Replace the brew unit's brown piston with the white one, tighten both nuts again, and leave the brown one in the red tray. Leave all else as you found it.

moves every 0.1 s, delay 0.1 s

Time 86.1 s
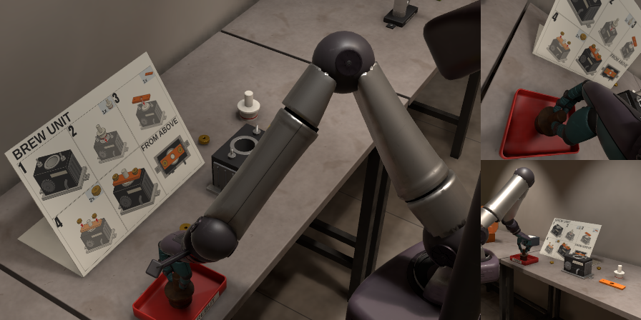C541 R470772476500600500442500582013t514532624i524560625m506560625r490543556l478542551e541662496

R501500500
hold
hold
R501500500t501512497i499493498m500495498
R501500500500499500500t500501500i500500501m500499500
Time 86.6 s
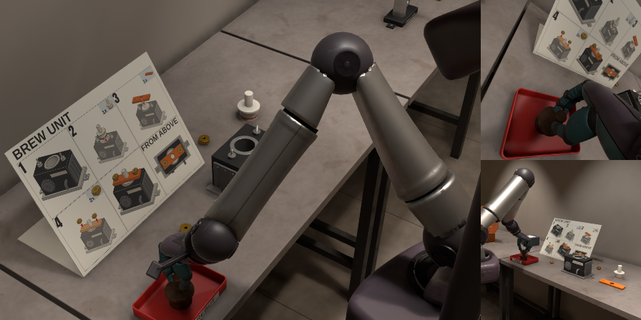C541 R470772476500600500442500582013t514532624i524560625m506560625r490543556l478542551e541662496

Rt500498500i500502500m500502500
R502498500500500500500t500497500i500504500m500504500
R502488500t500491500i500512499m500511500r500499502l500499501
R502475501t501490500m500511500r500499504l501498503e514489500
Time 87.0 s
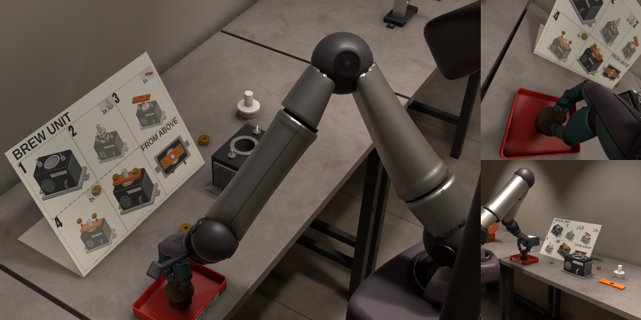C541 R470773476500600500442500581019t514528624i524562626m506562625r490543556l478542551e541662496

R502459505500501501500t501495500m500507501l501498505e525481499
R504451513i500502500m500502500r500499506e534477499
R508451528500502500500e541476501
R512458543500503500500r500499505l500500502e544479504
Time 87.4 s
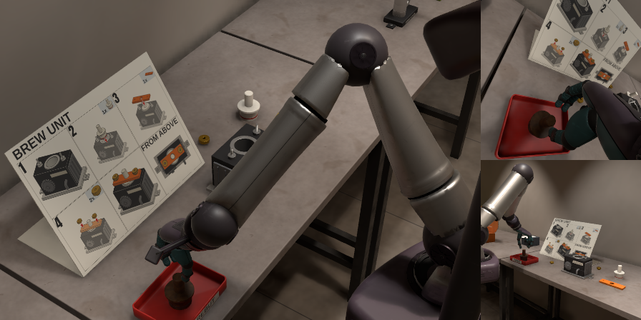C541 R470762478500600500443500582037t515521624i524573625m506573625r490541561l479539556e548657495

R515468556500503500500r500500502
R517477563500503500500r500500502l500500502
R517484566500504500500
R518489568500504500500l501500502e530496511
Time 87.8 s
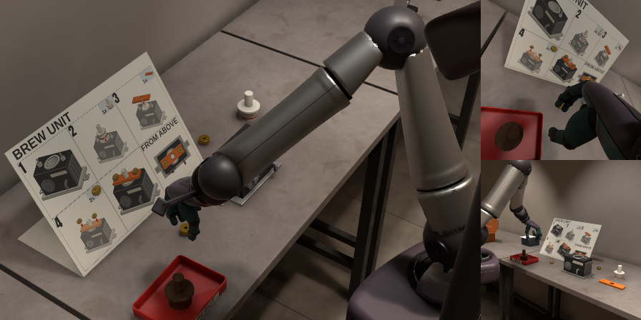C541 R474750494500600500445500584036t515521624i524573625m506572625r490541566l478539558e562651497

R518492568500505500500e526499513
R518495569500505500500e523502515
R518497569500505500500e520504515
R518498569501505500500e517506517
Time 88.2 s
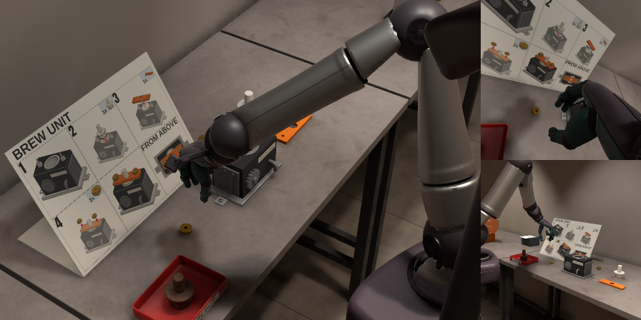C541 R479748516500600500450500586036t515521624i524573625m506572625r490540566l479539560e571650501

R518500569501505500500e515508519
R518501568501506501500e513510520
R518503569500506501500
R518504568500506500500
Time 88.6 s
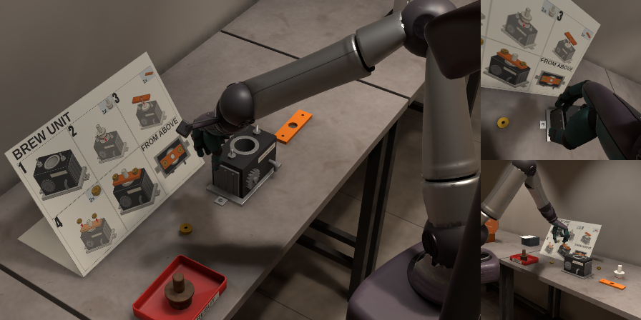C541 R484747539500600500455500589036t515521624i524573625m506572625r490540566l479539560e576652507

R518504568500505500500
R518505568501505500500e508520525
R518506568501505501500
R518507568501505500500
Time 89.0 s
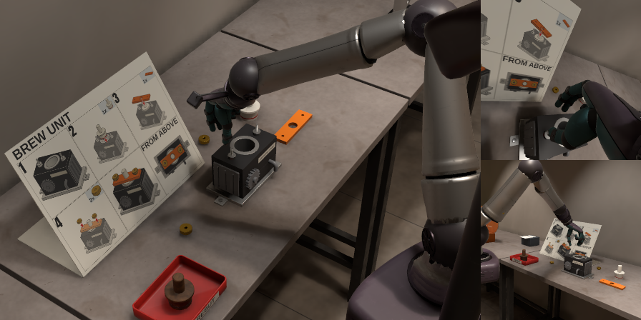C541 R490749562500600500460501592036t515521624i524573625m506572625r490540566l479539560e579658514

R518508568500505500500
R518508568500505500500
R518509568501505500500e502532528
R518510567501505501500
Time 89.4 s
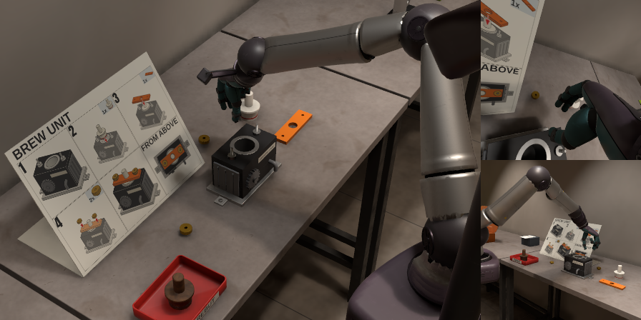C541 R495752584500600499465501594036t515521624i524573625m506572625r490540566l479539560e581666523

R517512567501505501500
R517513567
R517515565501504500500
R516516561
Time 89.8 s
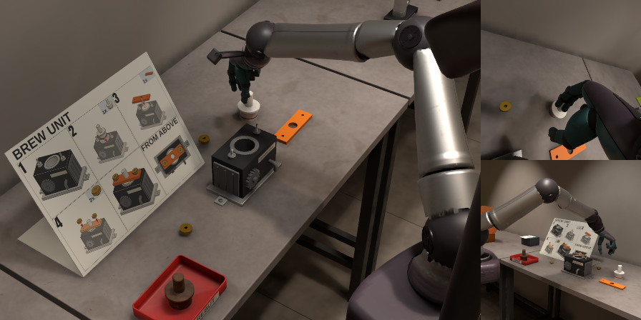C541 R500755607500600500470500596036t515521624i524573625m506572625r490540566l479539560e581678532

R513517547501502500500
R509516533
R505510517501501500500
hold
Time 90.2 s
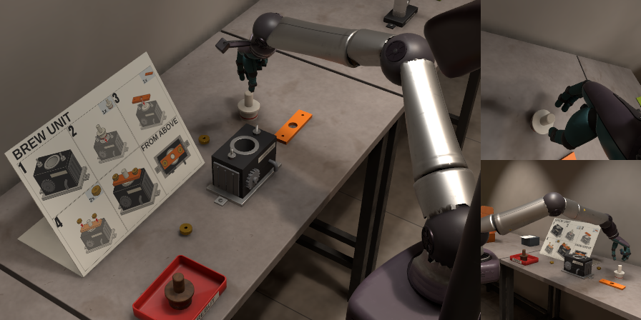C541 R505761624500600500473500596036t515521624i524573625m506572625r490540566l479539560e577690538

R501501501
hold
hold
hold
hold
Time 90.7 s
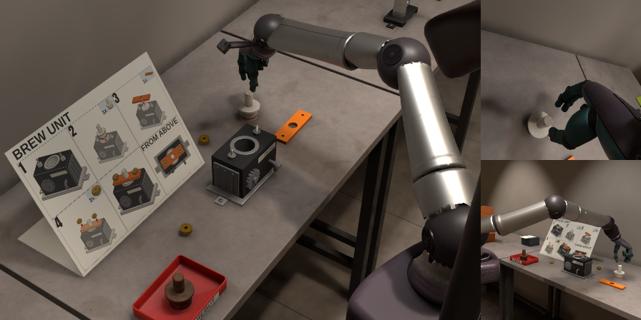C541 R505763626500600500473500596036t515521624i524573625m506572625r490540566l479539560e577692538

R500499499
hold
R499499498
Re501504502
hold
R501499499
hold
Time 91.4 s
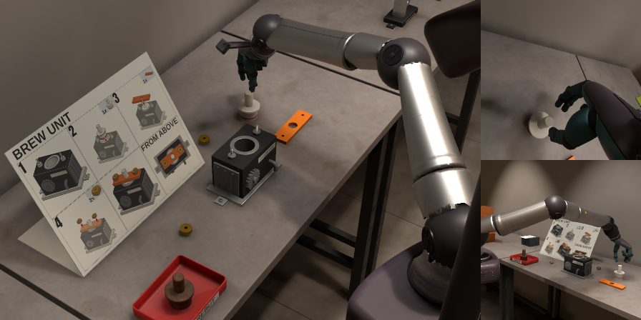C541 R505763626500600500473500596036t515521624i524573625m506572625r490540566l479539560e577692539

R501500499
R501507498
R500515496
R500523496
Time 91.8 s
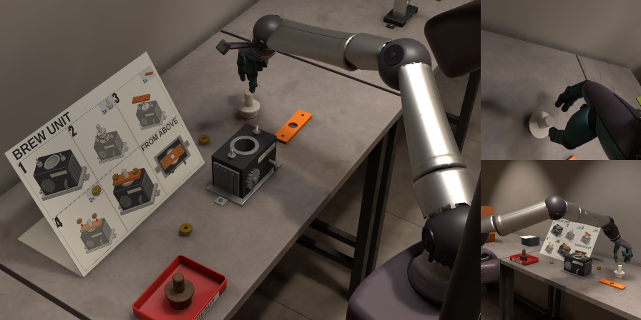C541 R505764626500600500473500596036t515521624i524573625m506572625r490540566l479539560e577692539

R500526497
R500523498
R501517499
R500509499
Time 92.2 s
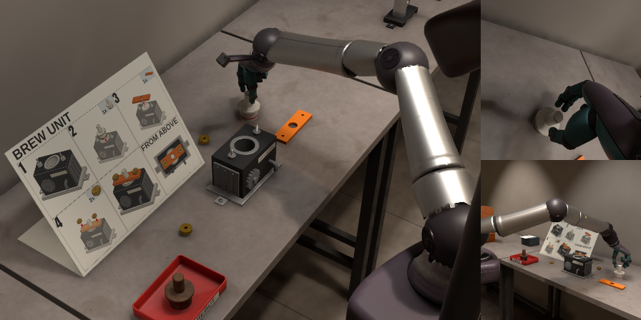C541 R505772625500600500473500596036t515521624i524573625m506572625r490540566l479539560e576695540

hold
hold
hold
Rt500506500i500494500m500495500
R501499499499499500500t500512500i500488500m500489500
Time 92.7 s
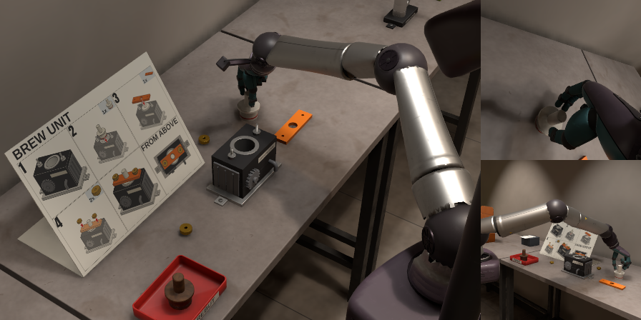C541 R505773625500600500473500596036t515521624i524572625m506572625r490540566l479539560e576696540

Rt500511500i500488500m500489500
R501499499500500500500t500501500i499499500m500499500
Rt501509497i499496498m500497498r500500498l500500499
Rt502519494i498491497m499493497r500500497l500500497
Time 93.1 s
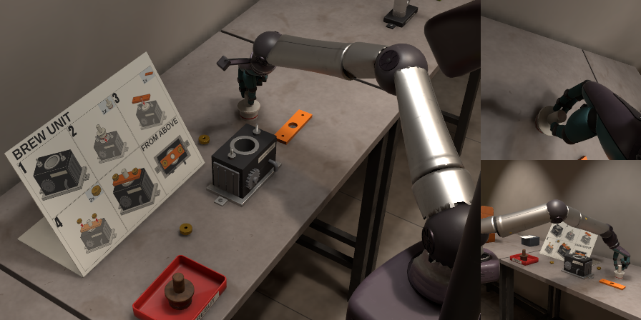C541 R505773625500600500473500596019t515530624i524563626m506564625r490540566l479539560e576696540

Rt502524491i498487496m499488496r500500497
R501498499i498487496r500500497l501500497
R501491499i498487496r500500497
R501482498r500500497l501501498
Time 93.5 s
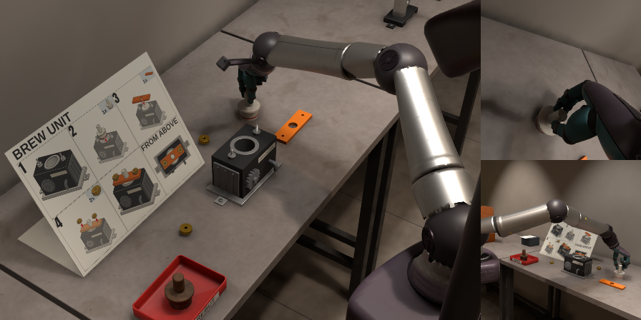C541 R505773625500600500473500596013t515533623i524562625m506562625r490540562l479539556e576696540

R500468491500501501500m500489495r500500497l500500498
R499458482500502501500l500500498e507473490
R499452469500504500500r500501497l500500498e510462484
R499453459500505500500
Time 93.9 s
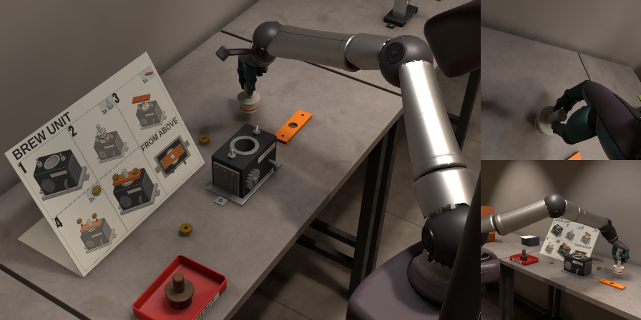C541 R505763622499600500474500597013t515533624i524562625m506562625r490540559l479540553e578690538

R499456451500505500500
R498460447499506500500i498487495r499501498l500501499
R498463444499506500500
R498466442499507499500e505460469
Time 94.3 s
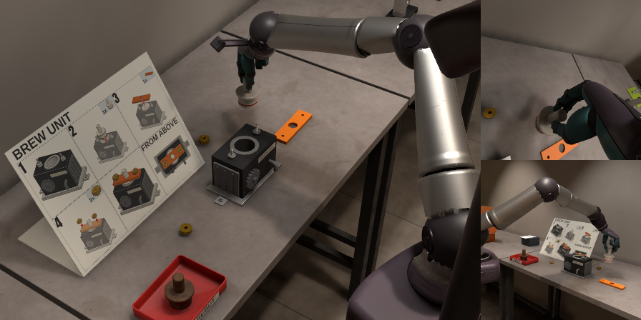C541 R504749607499600500481500598013t515533624i524562625m506562625r490542557l479540552e581675530

R498469440500506499500r500502499l500501499
R499472439500506499500
R498478437499506500500
R498485437499506500500
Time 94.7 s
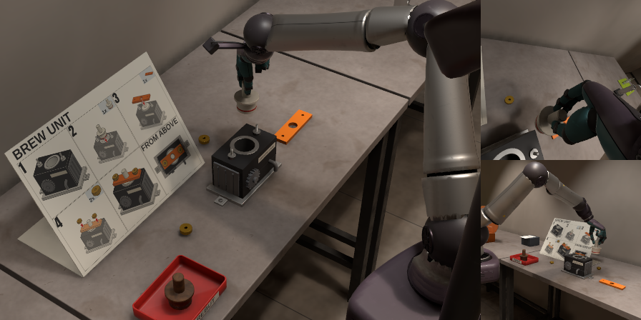C541 R503739587500600501488499599013t515533624i524562625m506561625r490543556l478542551e583661519

R498498442499505500500
R499510451499504500500e496488482
R499520467e495497494
R500523482e494503503
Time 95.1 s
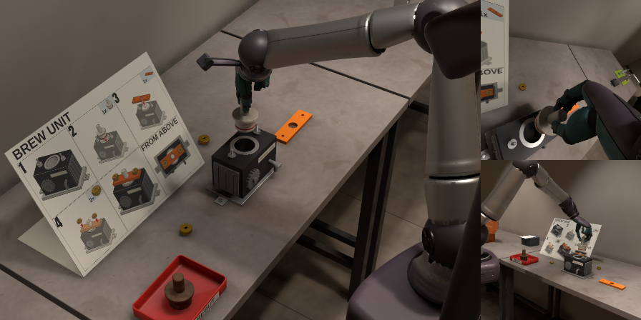C541 R502739569500600500493500600013t515533624i524562625m506561625r490543556l478542551e582653509

R500518492500501500500
hold
R501503498500500500500
hold
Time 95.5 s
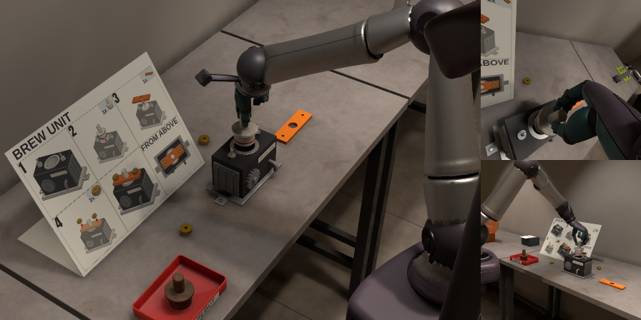C541 R502745566500600500494500600013t515533624i524562625m506561625r490543556l478542551e581653509

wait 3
R501499500
R502499501
hold
hold
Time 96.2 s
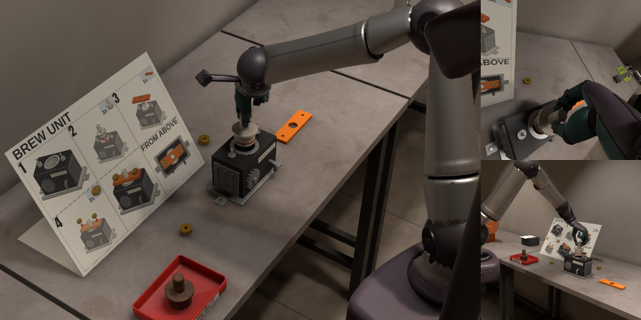C541 R502745566500600500494500600013t515533624i524562625m506561625r490543556l478542551e581654509

hold
hold
R501509499
R501518499
R501523499
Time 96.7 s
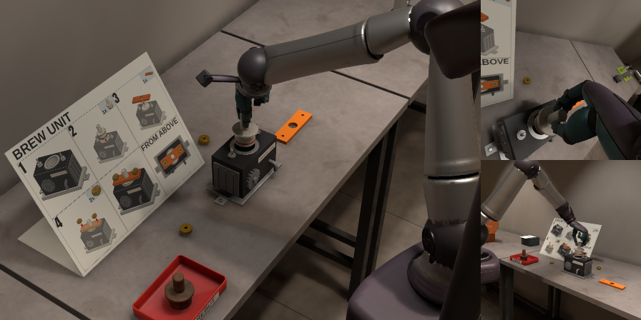C541 R502746566500600500494500600013t515533624i524562625m506561625r490543556l478542551e581654510

R501522499
R501518499
R501516499
R501511499
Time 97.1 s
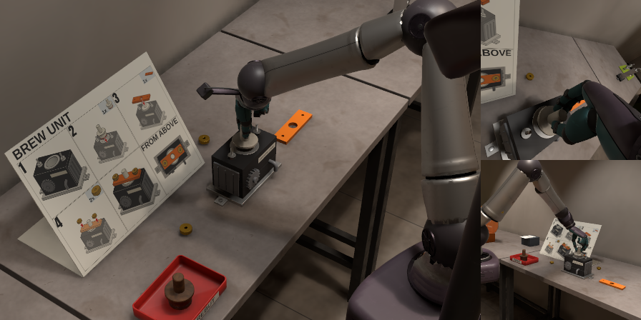C541 R502754566500600500494500600013t515533624i524562625m506561625r490543556l478542551e578656512

hold
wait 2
Rt501517495i498490497m500492497
R501500500500499500500t500506499i499497499m500497499
R501500500500500500500t500499500i500501500m500501500
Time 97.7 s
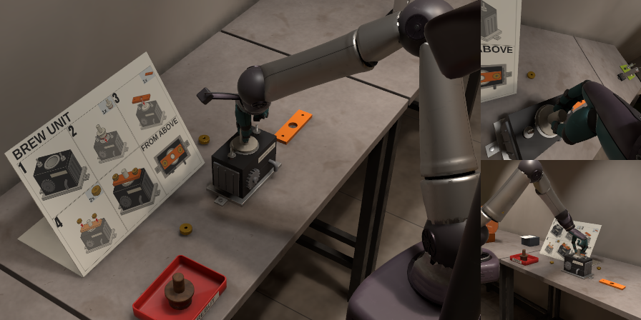C541 R502756566500600500493500600015t515531624i523562625m506561625r490543556l478542551e577657513

R501498500t500497500i500503500m500503500e502502503
R501490500t500496500i500505500m500505500
R502479500t500483500i500517500m500518500r500498504l500499504
R502468501500499500500t500483500i500517500m500517501r500499503l500499503
R505465505500497500500r500498506l501498505
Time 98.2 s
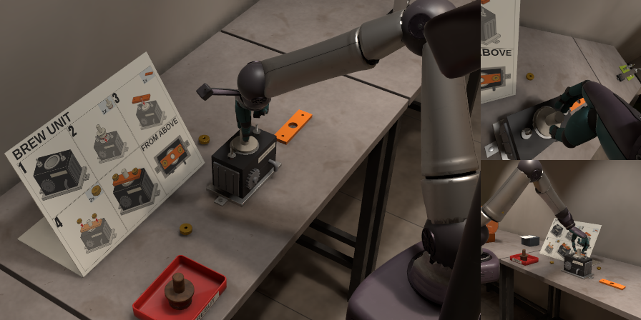C541 R502752566500600500494500600039t515520624i524574625m506574625r490542558l478541553e578656512

R512475516500493500500i500504500r500499504l500500503
R520489528500489500500t500499500r500500504l500500503e524502506
R528506540500483500500r500500502l500500502e530511517
R531518546500478500500r500500502e536519525
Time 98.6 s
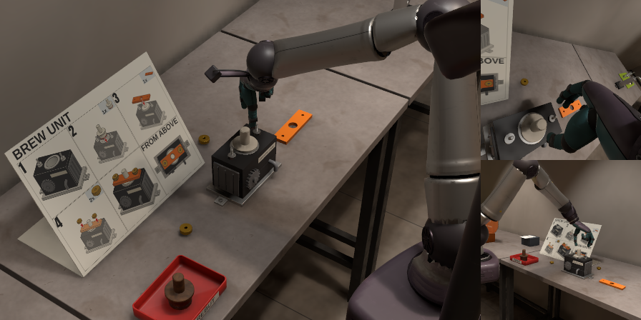C541 R506745572500600500485500599054t515512624i524582625m506581625r490541563l478540557e584654510

R533526548500473501500r500500502l501500501e540527531
R533530548500470501500r500500502l501500501e545537535
R533533547501469501500r500499501e550549539
R532535546501469501500r500499501l500499501e553562541
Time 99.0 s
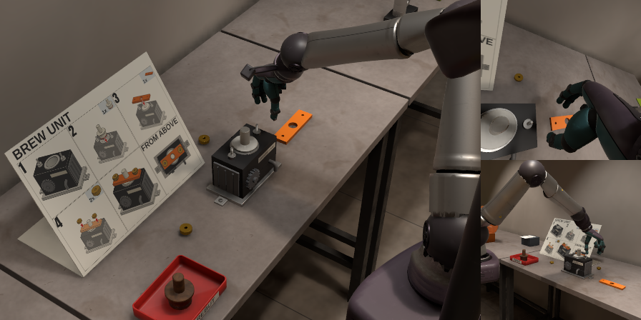C541 R516753588501600499456501590054t515512624i524582625m506581625r490541565l479540559e596661520

R531537545501469501500e552573540
R531538544501471501500e546581536
R529540542501473501500
R527540538501477501500
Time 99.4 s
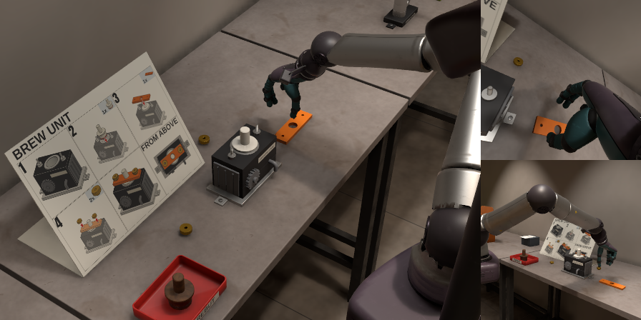C541 R526766603500600499429501570054t515512624i524582625m506581625r490540566l478539559e612683533

R520536528501483500500
R514530518501489500500
R507519509501494500500
hold
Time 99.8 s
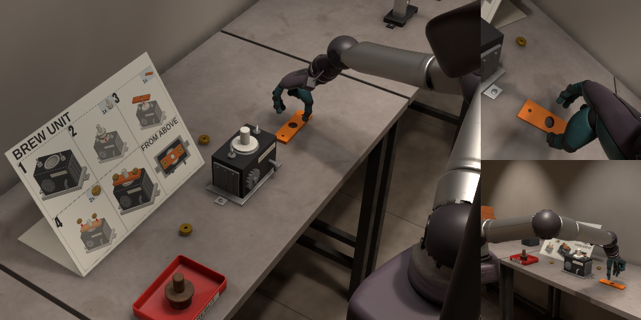C541 R532777613500600500417500556054t515512624i524582625m506581625r490540566l478539559e618704539

hold
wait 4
R499499498
R498498498
hold
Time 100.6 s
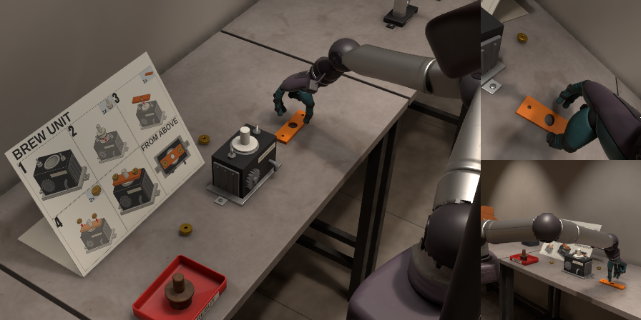C541 R533779613500600500416500554054t515512624i524582625m506581625r490540566l478539559e618707540

hold
hold
R500508498
R501517498
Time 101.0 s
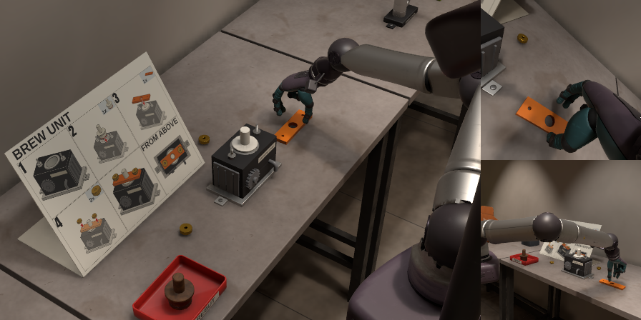C541 R532779613500600500416500554054t515512624i524582625m506581625r490540566l478539559e618707540

R500522497
R500519498
R500512498
R500506499500500500500
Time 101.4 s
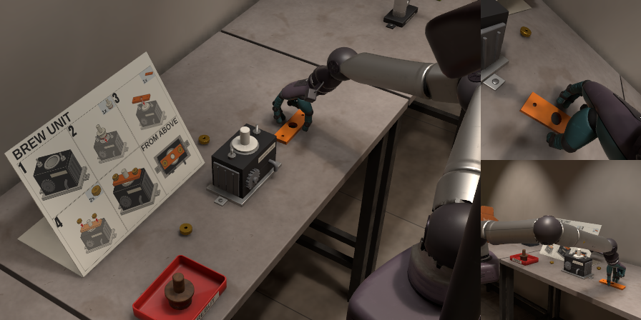C541 R532785613500600500416500554054t515512624i524582625m506581625r490540566l478539559e618709540

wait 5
R501500499
Rm500501500
hold
hold
Rt500506500i500494500m500494500
Rt500512500i500488500m500488500
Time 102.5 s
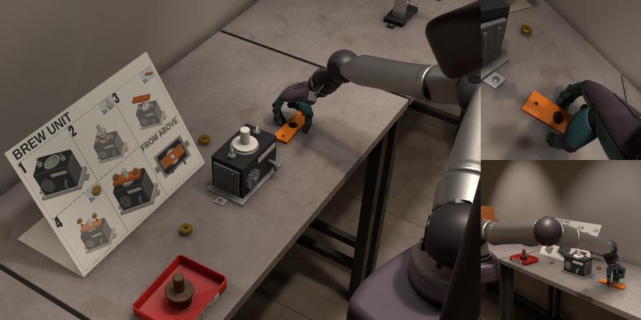C541 R532786613500600500416500554054t515513624i524581625m506582625r490540566l478539559e618710540

Rt500512500i500488500m500488500
R500500499500499500500t500503500i500498500m500499500
Rt501510498i499497499m500497499r500500498l500501499
R500499499500500500500t501519496i499493498m500493497r500500497l501500497
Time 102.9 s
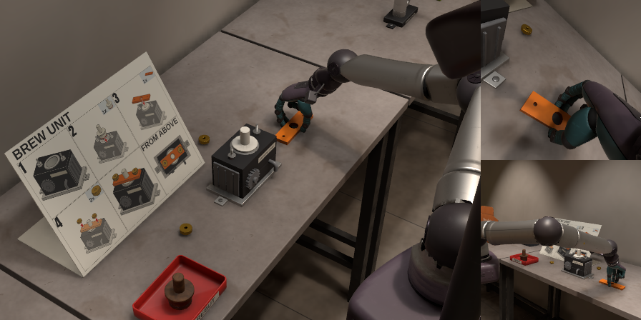C541 R533786613500600500416500554038t515520625i524572626m506573625r490540566l478539559e618710540

R500490499t502521495i499490498m500491497r500500497l501501497e501499500
R499478498t502521495i499488498m499489497r500500497
R495459493r500500497l501500498
R491445486500501500500r500500497l500500498
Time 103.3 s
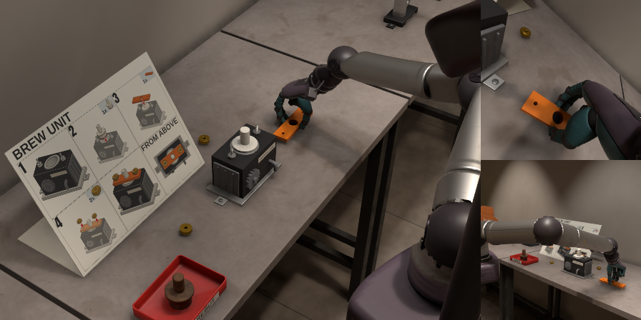C541 R532782613500600500416500554035t515522624i524572625m506572625r490540562l479540556e618710540

R485438477r500500497l500500498e500459489
R480439468
R475444461t501521495m500490497r500501497l500501498
R472449456
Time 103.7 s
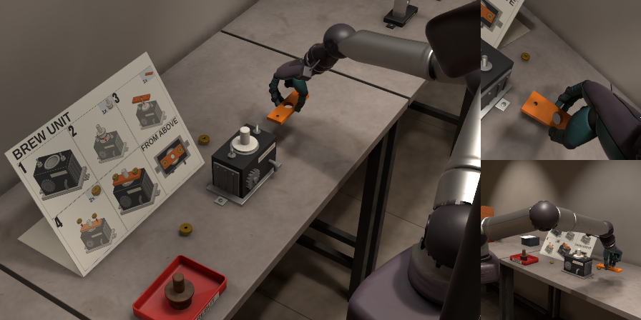C541 R528763605500600500416500555035t515522624i524571626m506571625r490540559l479540554e619697537

R469454451500501500500e491457483
R467459448i499489497r499501499l500501499
R465465445
R463472443
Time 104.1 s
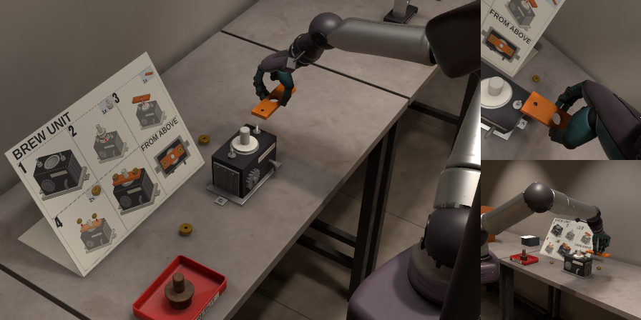C541 R517749590500600500417500556034t515522624i524571625m506571625r490541557l478541552e616682531

R462481442r500501499l500500499e478466483
R464491444e477472485
R473504456e480482491
R483513471e484491496
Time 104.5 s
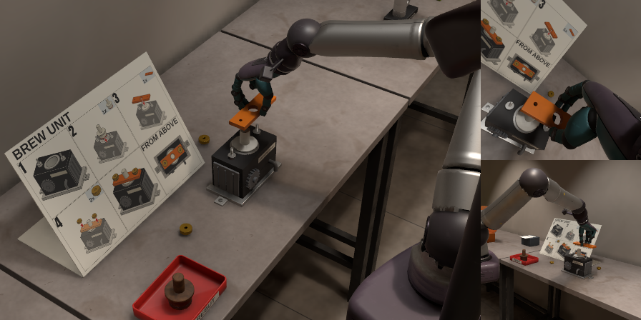C541 R505743572500600500417500556034t514522624i524571625m506571625r490542556l478542551e609670525

R492513485e491497500
Re495500501
hold
hold
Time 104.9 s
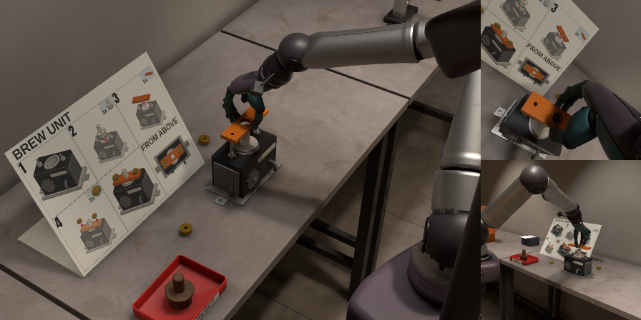C541 R502747566500600500417500556034t514522624i524571625m506571625r490542556l478542551e606668524

hold
R500506499500501500500
R500513499
R500520499
R501523499
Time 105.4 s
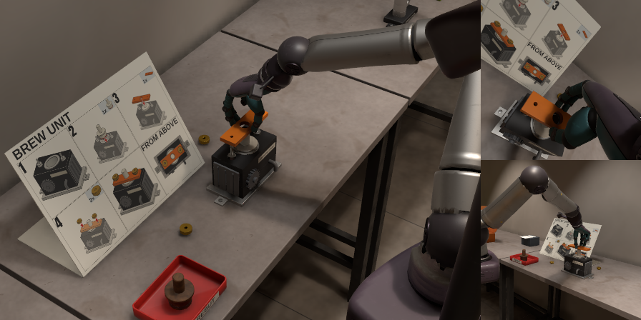C541 R502749566500600500417500556034t514522624i524571625m506571625r490542556l478542551e605668524

R500522499
R501519499
R501516499e496506505
R501513499e497506505
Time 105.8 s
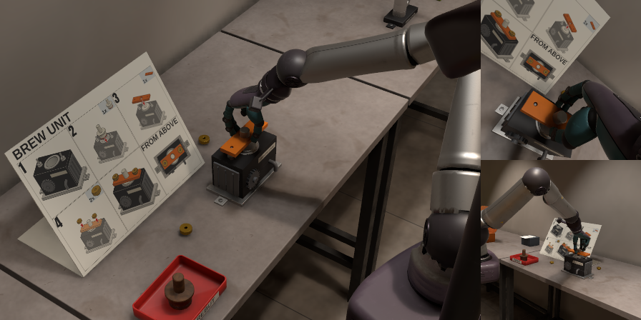C541 R502756566500600500418500557034t514522624i524571625m506571625r490542556l478542551e603669525

hold
R500504499
hold
hold
Rt502516497i499492499m500492498r500501500
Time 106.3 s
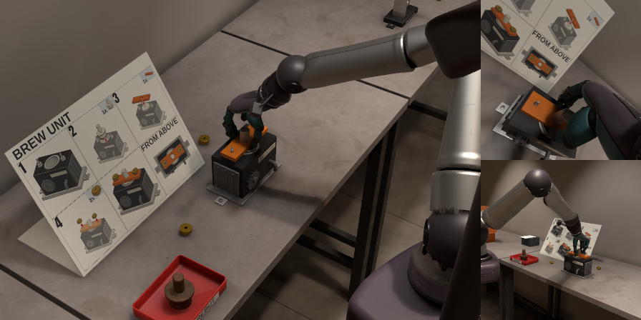C541 R502759566500600500418500557034t514522624i524571625m506571625r490542556l478542551e602670526

Rt501506499i500497499m500497499r500501500
Rt500499500i500501500m500501500r500499500
R501499499t500497500i500503500m500503500r500499500
R501490499t500496500i500505500m500505500
R501478499t500492500i500509500m500510500r500499504l500499504
R500464501t501494500i500506500m500507500l500499503
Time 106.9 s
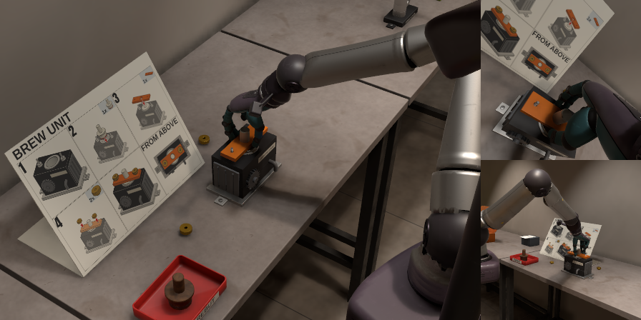C541 R502758566500600500417500557043t514517624i524576625m506576625r490542556l478541551e602670526

R498457503r500499507l501498505e508495495
R491465513500499500500l500500503
R483480524500498500500r500500504l500501503
R474500536500497500500r500500502l500500502
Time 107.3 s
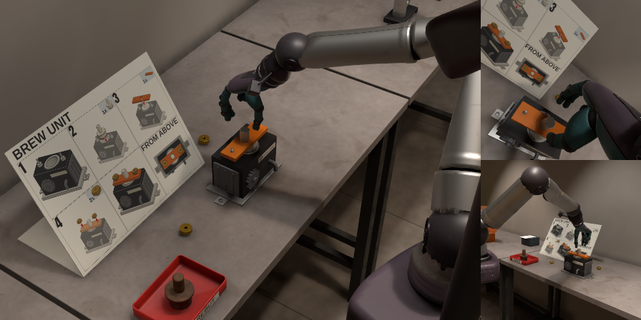C541 R500746569500600500417500556053t515512624i524580625m506581625r490540564l478540556e604668525

R468516543500496500500t500501500r500500502
R467527545500495500500e465550533
R467534545500494500500l501500501
R469540543500494500500
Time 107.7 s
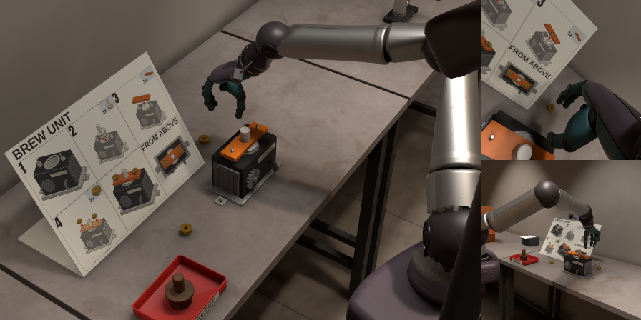C541 R490751583500600499415501552053t515513624i524580625m506581625r490540566l478540558e595679534

R471544540501495500500
R475550535501496501500l500499501
R479552529501496501500
R487547519e478543508
